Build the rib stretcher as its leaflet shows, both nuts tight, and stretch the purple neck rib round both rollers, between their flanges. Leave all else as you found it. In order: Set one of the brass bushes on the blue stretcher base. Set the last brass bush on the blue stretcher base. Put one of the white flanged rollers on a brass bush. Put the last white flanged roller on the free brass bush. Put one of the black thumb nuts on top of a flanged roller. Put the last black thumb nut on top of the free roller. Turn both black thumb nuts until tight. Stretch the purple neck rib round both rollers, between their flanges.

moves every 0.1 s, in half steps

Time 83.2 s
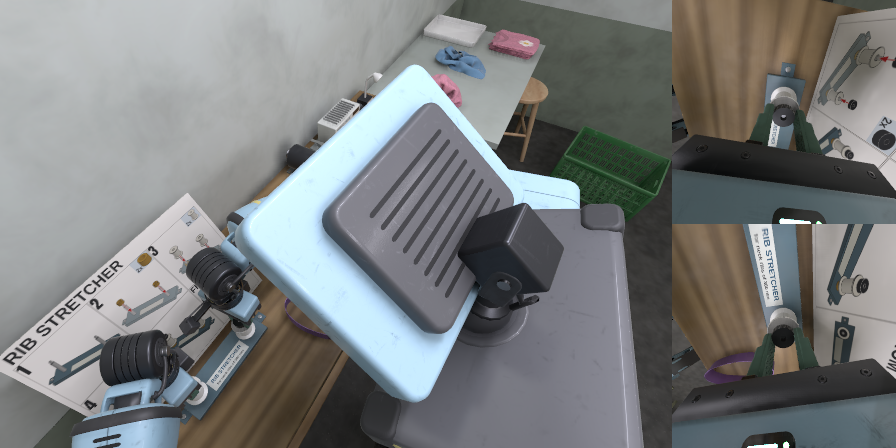C553 R447689325500600500413500550028e500637382 L424687292500600501423499564029e447641218

R498500501498606501500 L500500500500604500500
R497500502499606503500 L502500499500606500500
R495500503501606502500 L502500499500606500500e499488498
R496500505501608502500 L503500498500606500500
R495500506499608503500 L502500496500606500500
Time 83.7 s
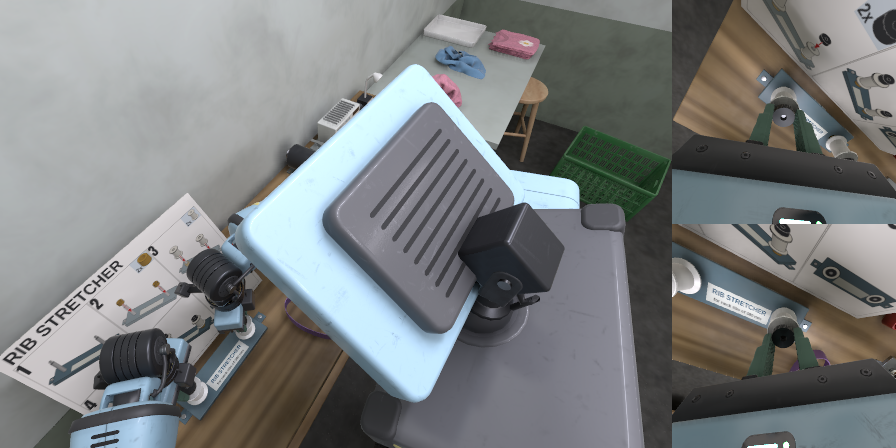C553 R447689324500600500495500600028e500639381 L424687292500600501513499599029e447639218

R494500509501608502500 L502500496500606500500
R494500509501608502500 L502500496500606500500
R495500511501608502500 L503500493500606500500
R496500512501608502500 L502500492500606500500
R497500514501608502500 L502500492497606499500
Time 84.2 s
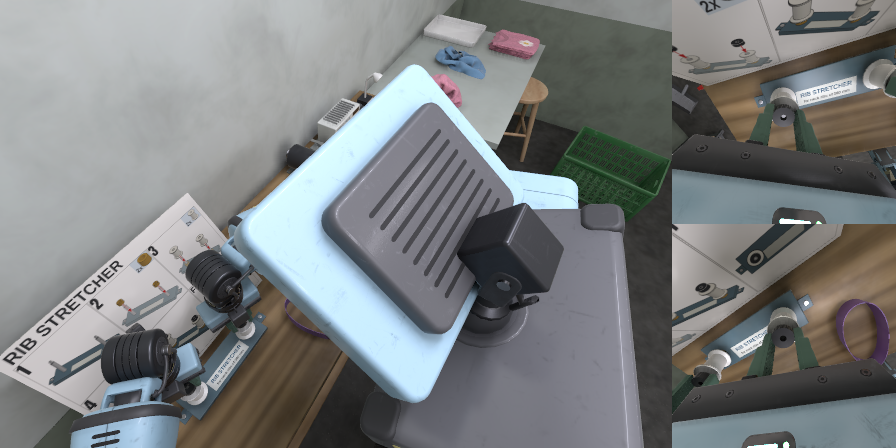C553 R447689323500600499581500558028e500641380 L424687293499600502591500542029e447638218

R497500514501608502500 L499500491497606499500e499486498
R500500514503608501500 L499500491497604499500
R501500516503602501500 L499498491497598502500
R503500515503564501500 L496498491498560501500
hold
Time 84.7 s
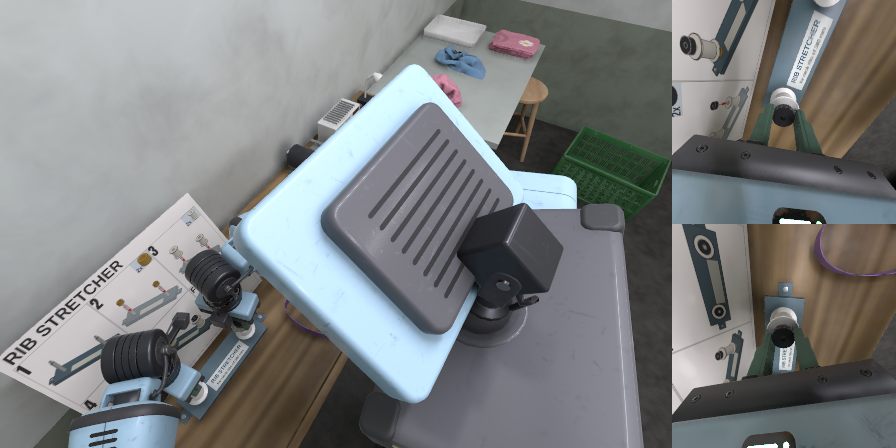C553 R446689323499600499597500475028e500644379 L425687293501600502590500457029e447636218

hold
L496498491497498502500
R506500515503502498510 L496498491497498502510
L496498491497498502509
R504500509503500501500
